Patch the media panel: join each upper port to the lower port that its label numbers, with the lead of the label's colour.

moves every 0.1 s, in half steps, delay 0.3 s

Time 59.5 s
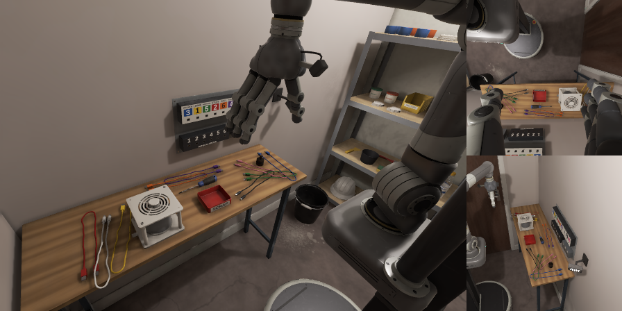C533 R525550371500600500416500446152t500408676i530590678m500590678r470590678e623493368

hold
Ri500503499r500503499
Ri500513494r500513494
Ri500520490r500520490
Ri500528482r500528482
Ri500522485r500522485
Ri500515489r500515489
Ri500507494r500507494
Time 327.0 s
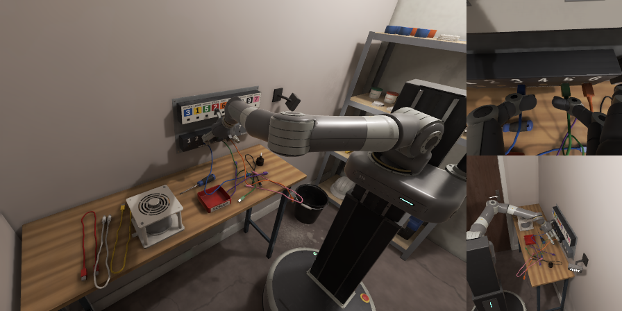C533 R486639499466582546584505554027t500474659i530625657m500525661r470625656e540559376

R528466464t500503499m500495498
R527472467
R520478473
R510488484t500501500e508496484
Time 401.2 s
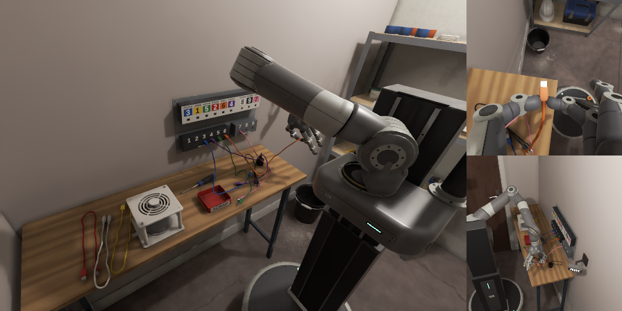C533 R595627501528593524570497429008t500483658i530595677m500514659r470603673e516528413

R418444487503460503500e498460429
R418450487503460503500
R413456487506460502500
R409462486506458500500
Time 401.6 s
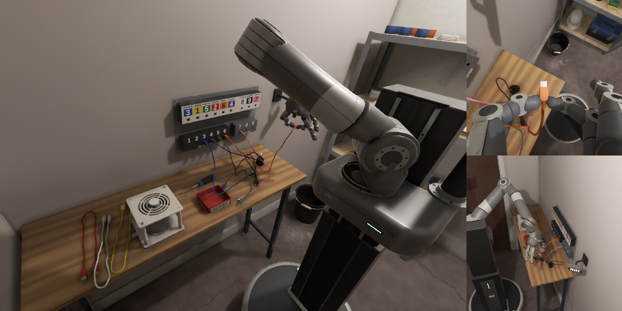C533 R582610499516593534590501456008t500483658i530595677m500514659r470601674e518514399

R407470487508458501500
R404482488510458502500
R404492490513458500500e502494449
R400496489513458499500
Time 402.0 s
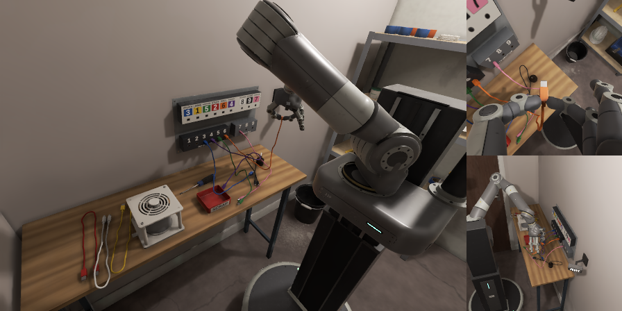C533 R563600496503591541599503486008t500483658i530595677m500514659r470597676e518506384

R399500490515458499500
R400504493517460500500
R403512498517460500500
R405518503517460500500
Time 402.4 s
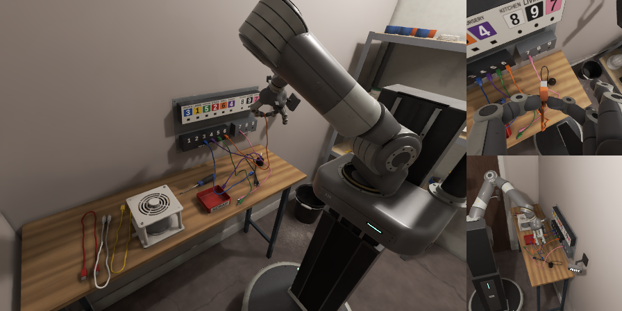C533 R540597494489587548598501519008t500483658i530595677m500514659r470597676e519505372

R417522516515470499500e478532502
R435526527513480500500e474540514
R455528530508488503500
R472524530
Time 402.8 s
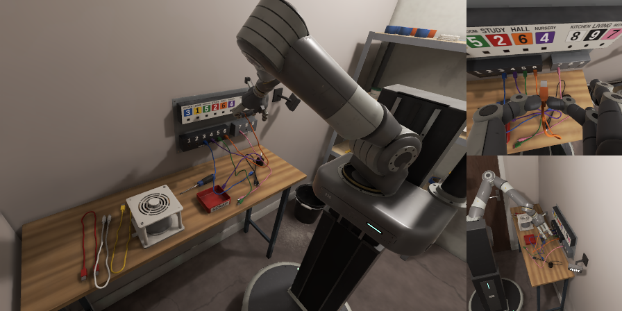C533 R518600493475581553587496549008t500483658i530594677m500514659r470597676e518507367

R489514519
hold
R500498500500500500500t500519487i500499500m500472483r500500499
Rt500516490i500496501m500477487r500498500
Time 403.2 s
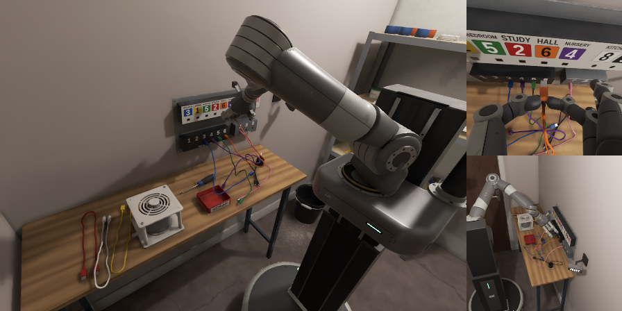C533 R507605500469578555582493557008t500483658i530594677m500514659r470597676e513514371

Rt500512492i500494502m500482491r500496502
Rt500510493i500505498m500486493r500506497
Ri500518491r500519489
Ri500519490
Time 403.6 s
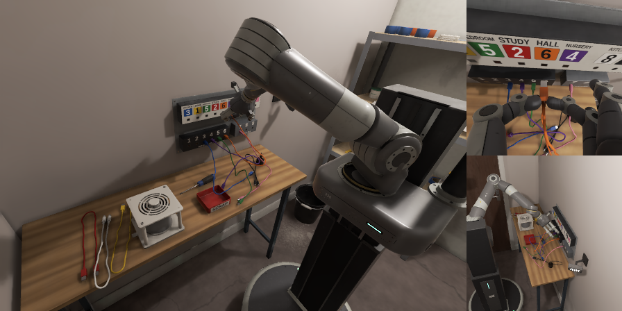C533 R506606500469578555582493557008t500483658i530593677m500514659r470596676e513514372

Ri500519489r500518488
Ri500518487r500516487
Ri500515488
Ri500511491r500508493
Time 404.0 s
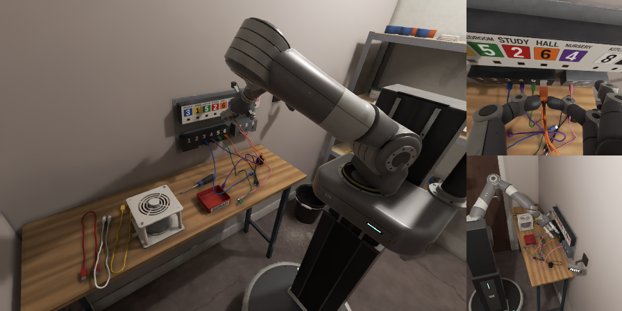C533 R506606500469578555582493557008t500482658i530605671m500514660r470610668e513514372

hold
hold
hold
R493500506493502495500
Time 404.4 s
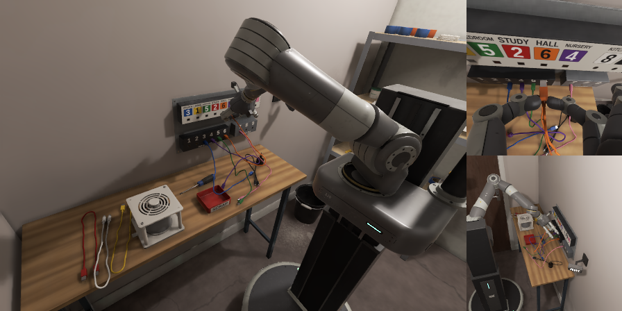C533 R506606500469578555582493557008t500482658i530623658m500514660r470625656e513515372

R488500515484506492500
R486500520480506491500
R485498522483506489500
R487498519489504494500
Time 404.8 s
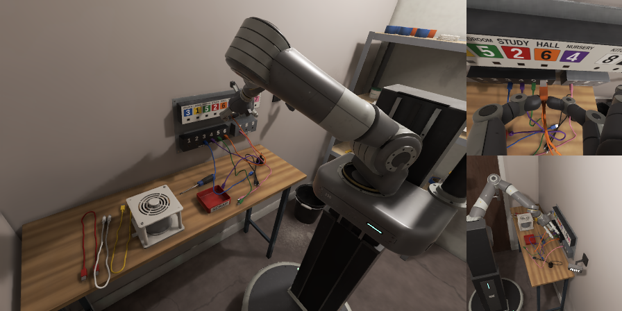C533 R505606501471580552583493556008t500482658i530626656m500514660r470626655e513514373

R487498517494502498500
R488498515
R489500513
R490500511
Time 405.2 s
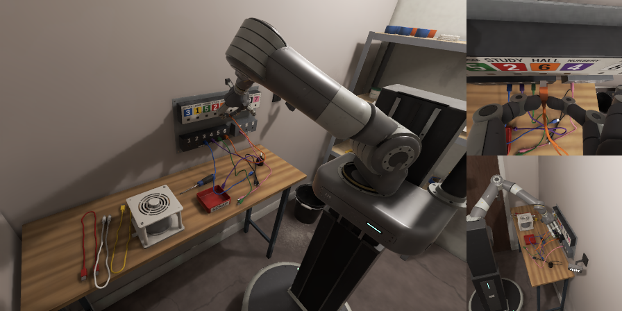C533 R502606506478587544584495553008t500482658i530626656m500514660r470626655e513515381

R492500510
hold
hold
R499500504
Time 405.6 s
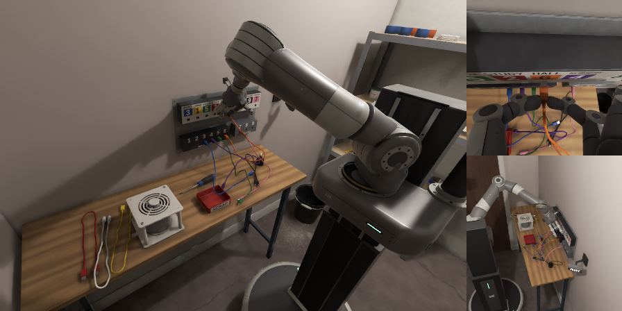C533 R500606508478587543584495553008t500483657i530626656m500514660r470626655e513516384

hold
R499500504
R495502507
R492504510500502500500
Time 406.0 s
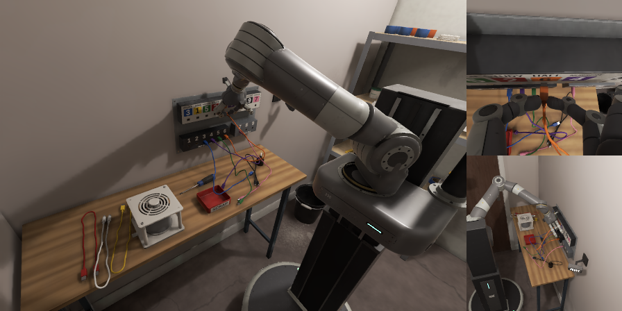C533 R500606509478587544584495554008t500483657i530626656m500514660r470626655e513516384

R491504512
R491504514502502501500
R487506517502504501500
R487506517
R487506517
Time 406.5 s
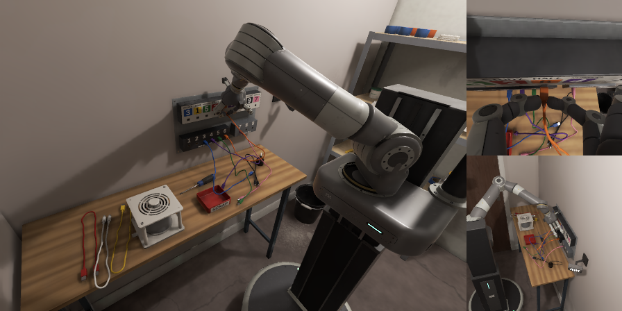C533 R499606509478587544585495553008t500483657i530626656m500514659r470626655e512517385

hold
hold
hold
hold
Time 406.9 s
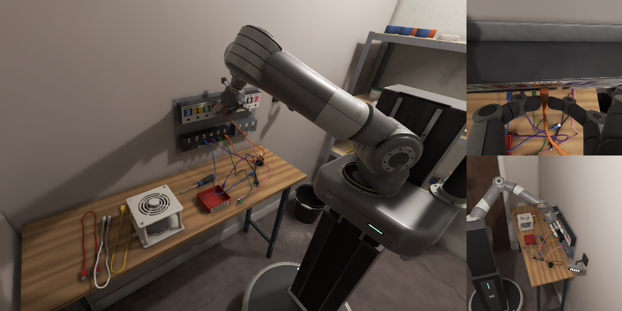C533 R498606510479587545585494552009t500483656i530626656m500515659r470626655e512518385

R495504507498502499500t500506497m500490497
R497502501t500501500m500498500
R497502501t500499500m500501500
R497502501500500500500t500498500m500502500
R499504502503498503500
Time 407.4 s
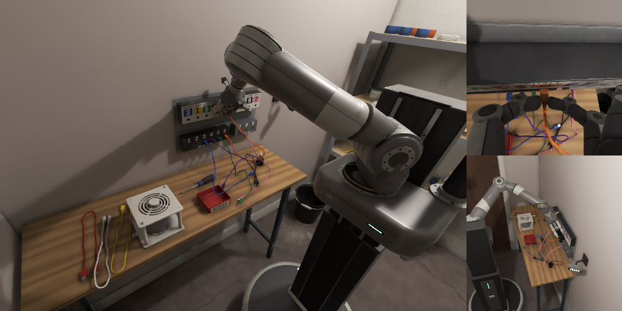C533 R498606511479587545586495551009t500483656i530626656m500515659r470626655e512518385

R502504501504498508500
R507500494505498510500
R511498487505498508500
R511498487505500508500t500500499
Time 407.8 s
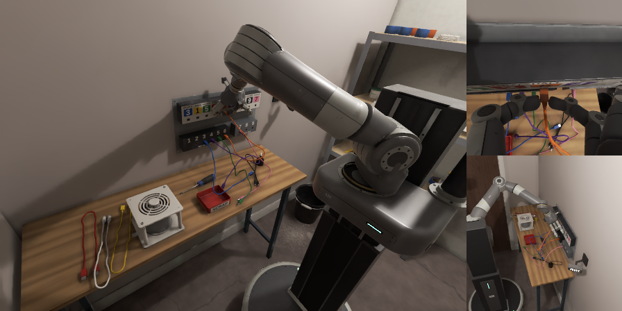C533 R498606511478586545586495552013t500481656i530626656m500518659r470626655e512518385

R510502491504500508500t500499500
Rt500499501i500499501m500501501r500499501
R503500499
hold
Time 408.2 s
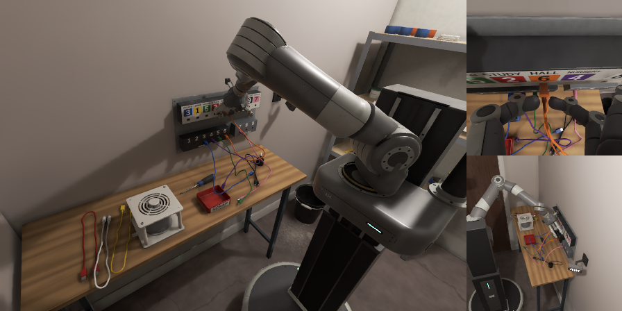C533 R500606509471583548585499552014t500480656i530626656m500518659r470626655e514514383

Rt500499501r500499501
R500500500t500504501m500496501
Rt500505501
Rm500495500
Rt500501499i500499501m500497498r500499501
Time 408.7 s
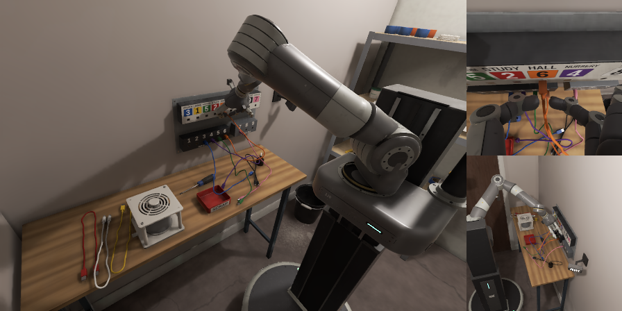C533 R501607508470582548585500552016t500479657i530625656m500518660r470625656e514514383

Rt500506496i500497503m500488493r500495505
Rt500501499i500499500m500497499r500499501
Rt500505497i500497502m500491496r500495504
Rt500506497i500493506m500491496r500493506
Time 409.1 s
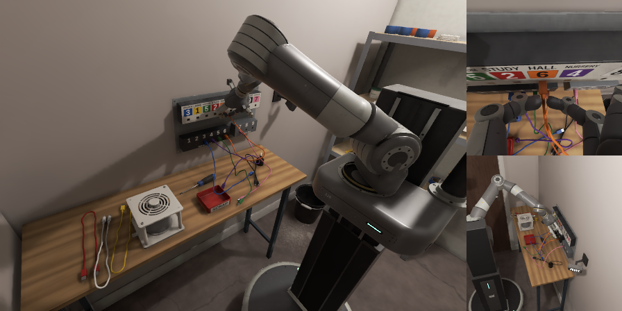C533 R501607508470582548585500552007t500484658i530625657m500514660r470625657e514514383

Ri500492506m500492497r500492506
Rt500505498i500492506m500493497r500494504
Rt500504498i500492506m500495498r500495504
Rt500504499i500492505m500496499r500492505
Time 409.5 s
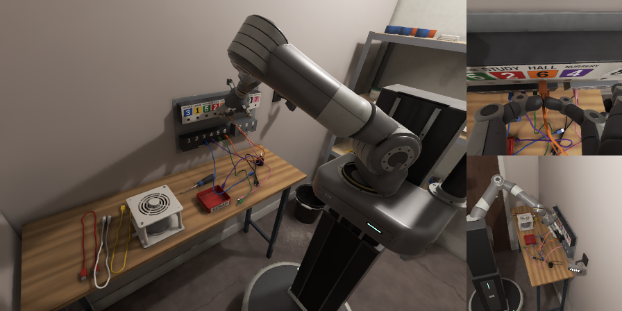C533 R501607508470582548585500553002t500485657i530621660m500510658r470617664e514514383

Rt500503499i500492505m500497499
Rt500502499i500509493m500498499r500509493
Ri500517487r500516488
Rr500516488
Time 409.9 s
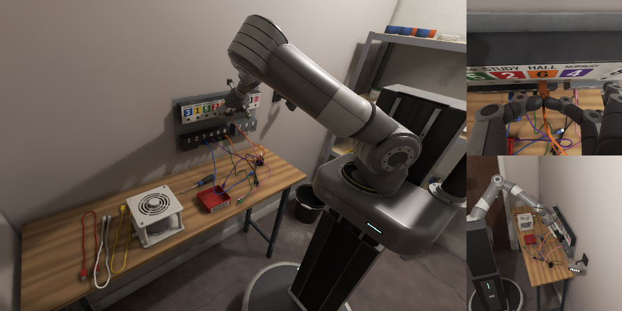C533 R501607508470582548585500553001t500485657i530611668m500509659r470610669e514514383

Ri500510492r500511490
hold
hold
hold
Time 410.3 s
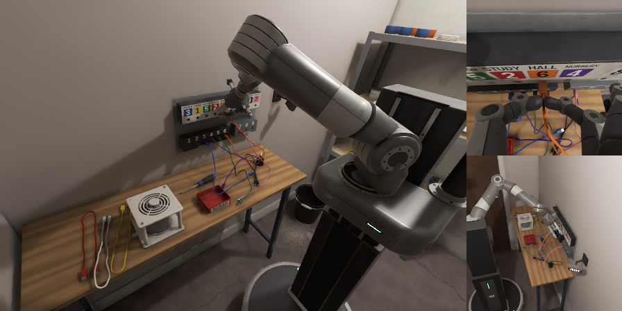C533 R501606508470582548585500553001t500485657i530622659m500510659r470620661e514514383

hold
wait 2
R495502507
R491502512
R490502516
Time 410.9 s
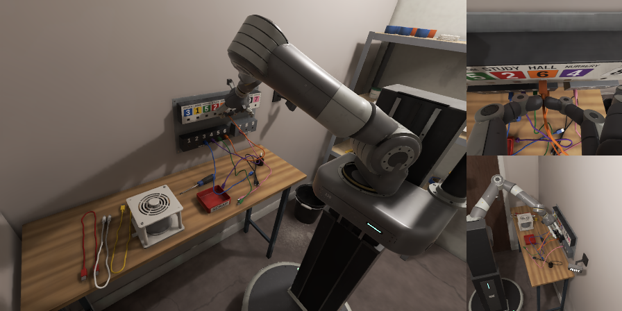C533 R501606508470582548585500553002t500485657i530627655m500510659r470626655e514514383

R486504520502500501500
R483504523
R481504529
R481504529
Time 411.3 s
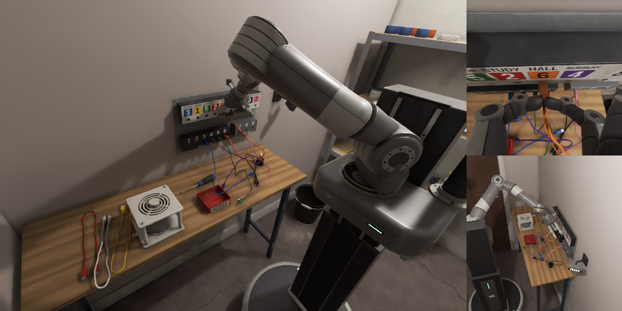C533 R500607509470582548585500553002t500485656i530627655m500510658r470626655e514514384

R483502528
R489498519
R494494511
R495496509
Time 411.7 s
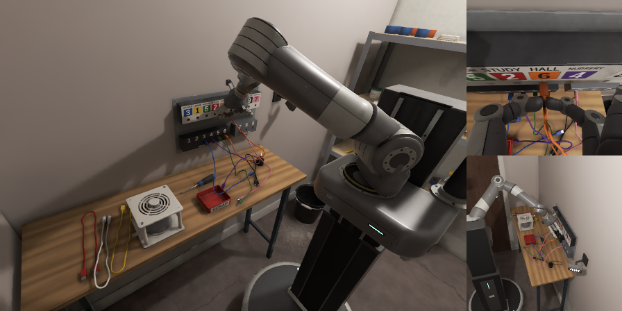C533 R500607509470582548584500554002t500486654i530627655m500511657r470626655e513515385

hold
hold
R498496506t500492502i500498502m500511502r500499502
R502494501t500490502m500513502
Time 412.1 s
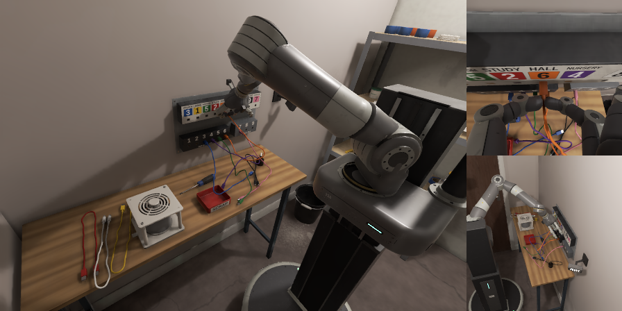C533 R500607509470582549585500553002t500485656i530627655m500510658r470626655e514514384

Rt500489502m500514502
R498496499t500491502m500504501
R501488496t500498501m500499500
R505476491t500502500m500497500
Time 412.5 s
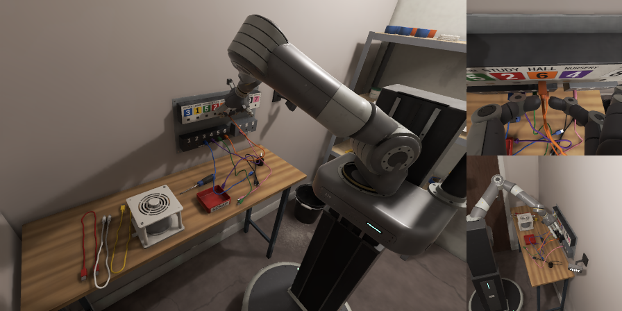C533 R501606509470582549585500553017t500480657i530625657m500520660r470626656e514514383

R511466481
R519462471
R526462463
R530464458
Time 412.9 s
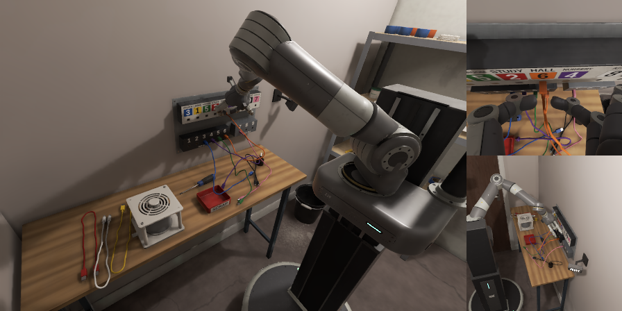C533 R501602507470582549585500553022t500476658i530625657m500521660r470625657e515512382

R527470461
R522476470e511484470
R513488483
hold
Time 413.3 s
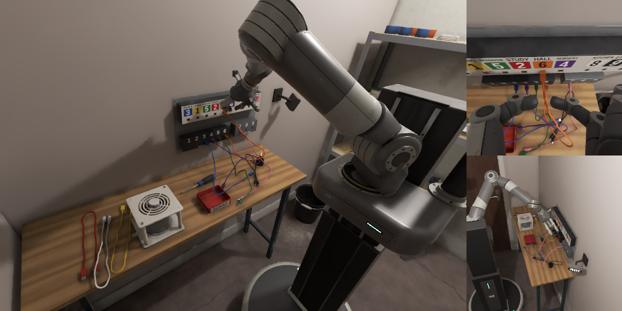C533 R507594499470582549585500553020t500477658i530625657m500520660r470625657e519505373

hold
hold
R504524484492512497500
R507550469484524496500
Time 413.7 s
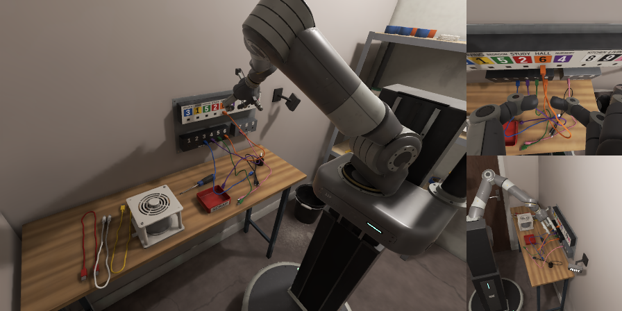C533 R509592496470582549585500553020t500477658i530625657m500520660r470625657e521502369

R510576455479536494500
R512594445476546491500
R513600441476550489500e464566476
R514600439479554488500e463572478
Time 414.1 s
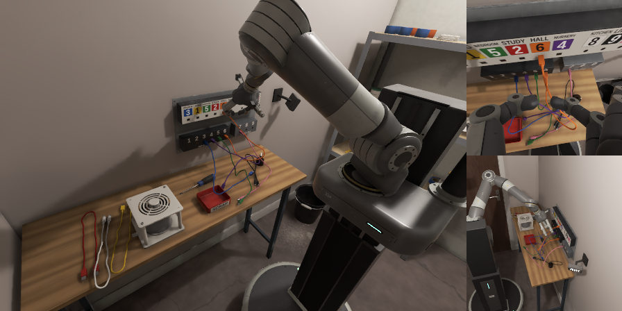C533 R510599491477586546591502541020t500477658i530625657m500520660r470625657e519505368

R513600441481556487500e465576481
R513598443484556486500e468576488
R514596444487556484500e471578491
R512592445491558484500e476578495
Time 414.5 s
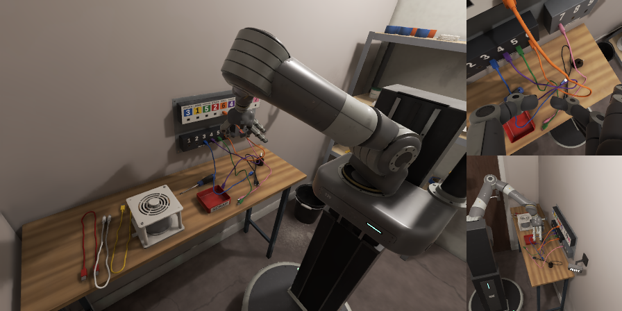C533 R514622478501594534600498503020t500477658i530625657m500520660r470625657e512518363

R509594448494558483500e479578499
R505594451498556482500e482582504
R490588464499542485500
R471578481499522491500
